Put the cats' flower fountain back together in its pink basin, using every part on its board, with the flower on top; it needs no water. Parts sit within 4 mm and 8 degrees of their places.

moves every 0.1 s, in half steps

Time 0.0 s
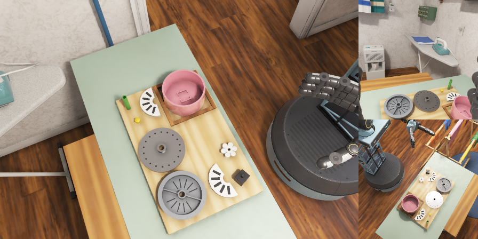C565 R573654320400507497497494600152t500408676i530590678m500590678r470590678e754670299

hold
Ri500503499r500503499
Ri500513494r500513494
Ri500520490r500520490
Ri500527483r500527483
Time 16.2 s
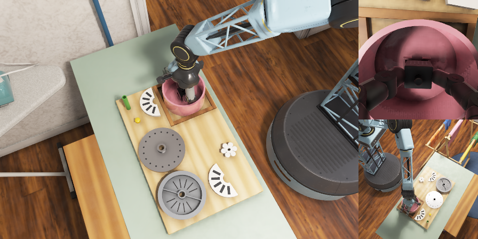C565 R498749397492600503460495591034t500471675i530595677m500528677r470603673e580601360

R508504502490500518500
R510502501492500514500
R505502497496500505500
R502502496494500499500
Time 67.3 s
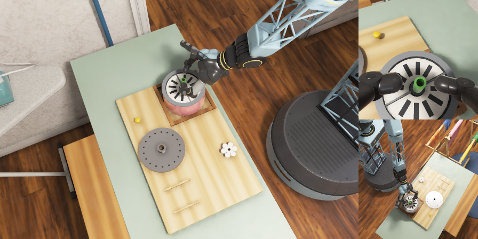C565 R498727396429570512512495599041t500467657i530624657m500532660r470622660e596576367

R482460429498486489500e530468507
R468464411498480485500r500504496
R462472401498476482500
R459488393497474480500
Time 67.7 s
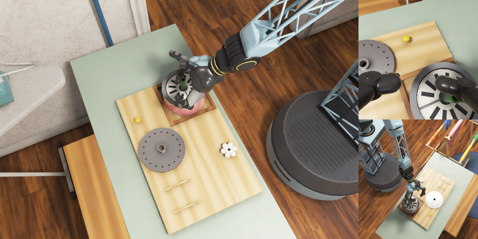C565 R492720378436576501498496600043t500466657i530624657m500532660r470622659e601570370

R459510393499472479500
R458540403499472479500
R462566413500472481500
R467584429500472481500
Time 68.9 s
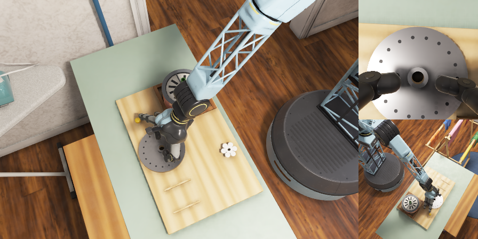C565 R479753344462591483460501592043t500466657i530624657m500532660r470622659e574601385

hold
hold
hold
R497514499
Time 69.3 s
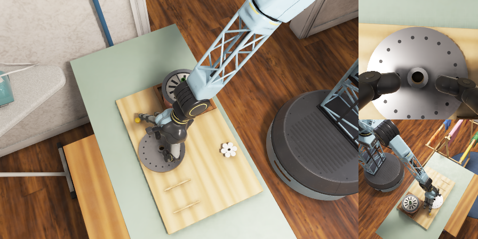C565 R479754344462591483460501592043t500466657i530624657m500532660r470622659e574601385

R494528499
R494530499
R497522499
R500512500
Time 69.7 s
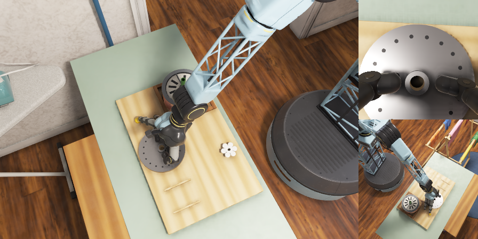C565 R478759344462591483460501592043t500466657i530624657m500532660r470622659e571605384

R500506500
hold
hold
Rt500503500m500498500r500503497
Rt500506500m500495500
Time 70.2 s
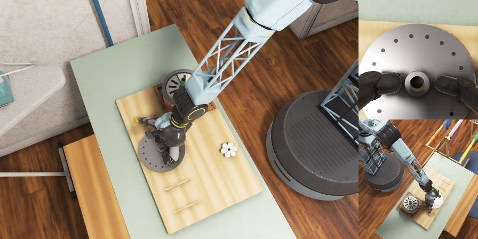C565 R478760344462591483460501592041t500467657i530624657m500531660r470622660e571606384

Rm500495500
Rt500504500m500495500
Rt500503500m500495500
Rt500498500m500495500
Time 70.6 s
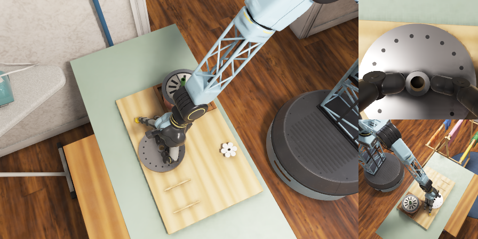C565 R478760344462591483460501592031t500471658i530624657m500526660r470621660e571606384

Rm500495500
Rt500501499m500497498r500503497
Rt500506498i500495504m500491495r500500499
Rt500511496i500493506m500485492r500497503
Rt500511495i500492506m500483491r500494505
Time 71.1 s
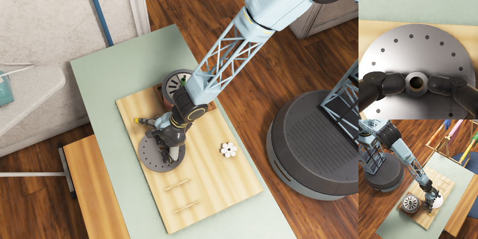C565 R478760344462591483460500592026t500472657i530619661m500522659r470619662e571606384

Rt500512496i500492506m500482492r500492506
R500500500500500500500i500492506r500491507
Ri500492505r500491506
Rt500512495i500492505m500482491r500492506
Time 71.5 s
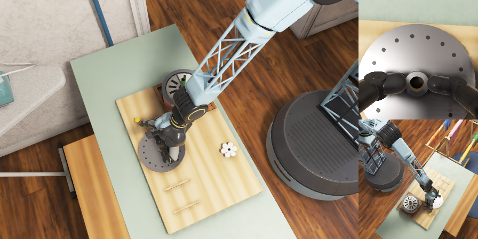C565 R478759344462591484460500592025t500473657i530609669m500522660r470615665e572605383

R500498500i500492505
R501484502i500492505r500492505
R504462507i500492505r500494504
R510438524497500502500
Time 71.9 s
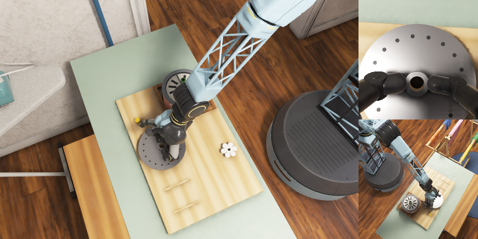C565 R478754345462591483460500592025t500473658i530600674m500522660r470608670e573602384

R518422543496500505500i500496502r500495503e528434556
R523412559497498507500e536426572
R526412568497498507500e543424579
R530416578495498508500i500499500r500497502e547430586
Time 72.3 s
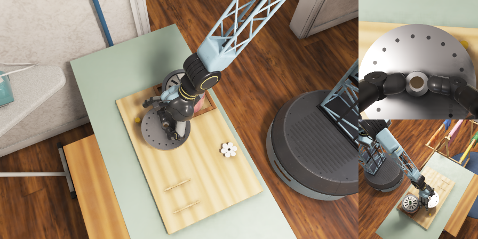C565 R484736359457588481460500591025t500473658i530597676m500522660r470603673e581587397

R531422584495498508500
R532430589495498508500
R533440590495498508500i500499500r500500499
R534458588495498508500
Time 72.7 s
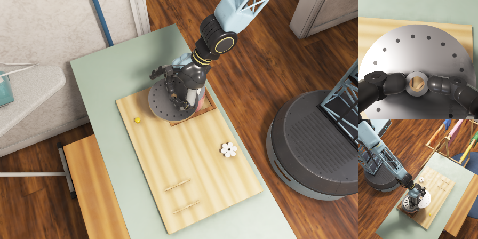C565 R491721378451584478459500591025t500473658i530595676m500522660r470601674e592574416

R530474582497498507500r500500499
R528488579496498505500r500496502
R527508577496498505500r500494503
R525528570
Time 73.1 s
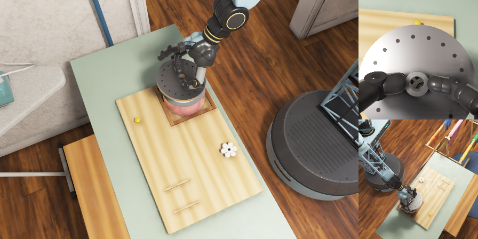C565 R497721395448582476458500591025t500473658i530595676m500522660r470597675e600571434

R514536541
R507532515
R502520503
R501508502
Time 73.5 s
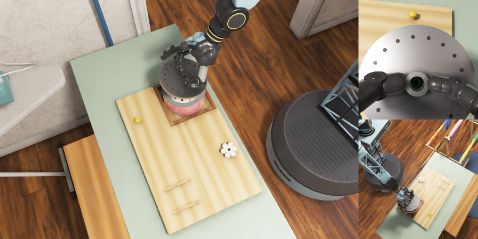C565 R498726398448582475457500590025t500473658i530595676m500522660r470596676e598575440

hold
hold
R500504500497498502500e500514531
R500510500493498504500e500526552
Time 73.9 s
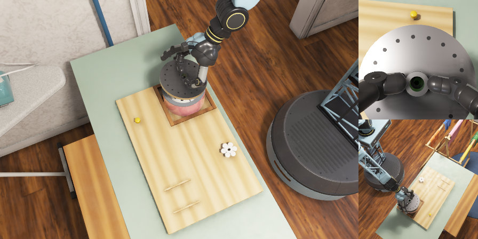C565 R498727398447581474457500590025t500473658i530595676m500522660r470596676e598577442

R500510504493498504500e498522539
R500506500e498510515
R501504497e498506504
Re498504501
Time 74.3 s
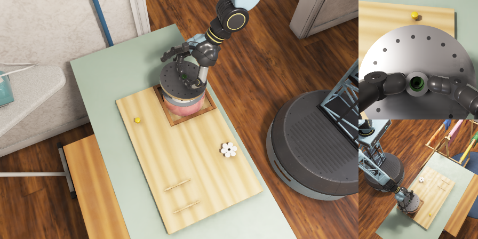C565 R498729399446579472456502590025t500473658i530595676m500522660r470596676e597580447

R497500499
R496500498501500497500
R496500498504500491500
R496500498508500486500
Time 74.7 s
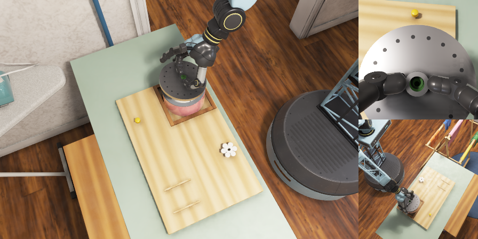C565 R497729398449581472456503590025t500473658i530595676m500522660r470596676e597580446

R496500498508500483500
R499502498508500483500
R498502501508500486500t500512494m500482492r500499500
R500502500505500490500
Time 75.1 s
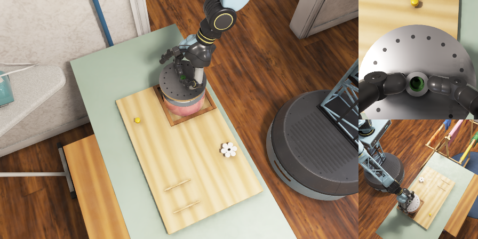C565 R497730398459588477456503590025t500473658i530595676m500522660r470595676e595579439

R502500499503500493500
hold
R500498500
hold
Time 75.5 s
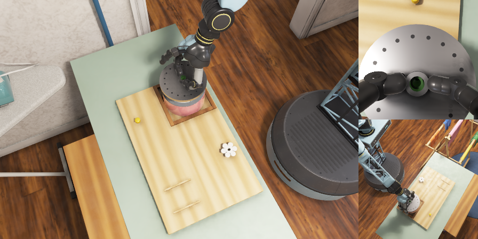C565 R497730398461590478456503590025t500473658i530595676m500522660r470595676e594579438

R500502500
R500514500
R500526500
R500534500
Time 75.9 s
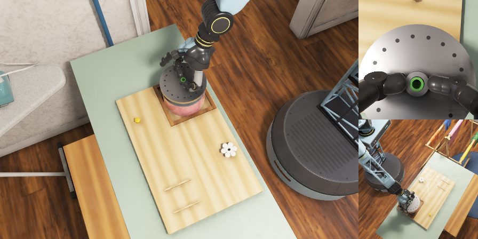C565 R497734398462590478456503590025t500473658i530595676m500522660r470595676e592580438

R500532500
R502528499
R503526501
R501518502
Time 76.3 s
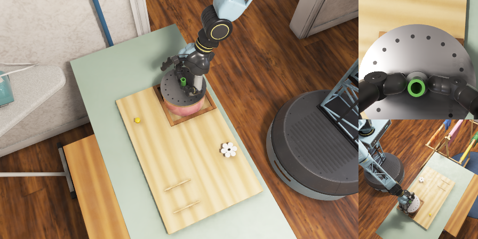C565 R497741398461590478456503590025t500473658i530595676m500522660r470595676e589584437

R501510502
R500504500
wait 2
Rt500509495m500487494
Rt500503499m500495499
Rt500499500m500499500
Rm500501500
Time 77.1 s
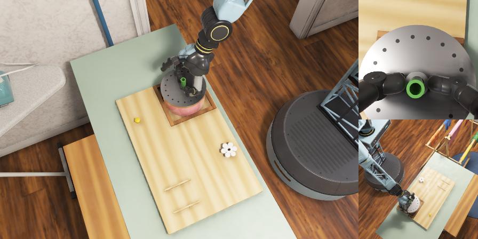C565 R497742398461590478456503590028t500471658i530595676m500523660r470595676e588585437

Rt500499500
Rm500501500
Rt500497500m500502500
Rt500493500i500510495m500508500r500510495
Rt500492500i500519489m500509499r500519489
Rt500496500i500520488m500506500r500520488
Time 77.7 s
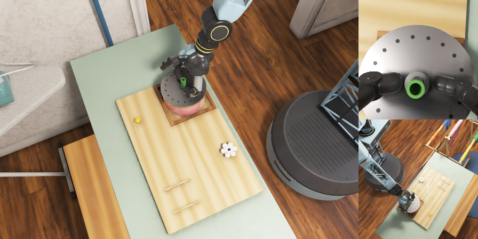C565 R497742398461590478456503590041t500466658i530604671m500530660r470604671e588585437

Rt500501500i500518488m500502500r500518488
Rt500502500i500511492r500512491
Ri500507494r500507494
Ri500504496r500504497
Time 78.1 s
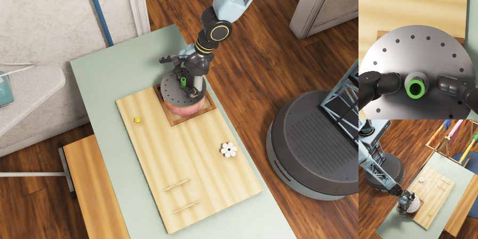C565 R497742398461590478456503590043t500466658i530621660m500532660r470621660e588585437

R502498499
R503478501r500501499
R507458503
R508450505
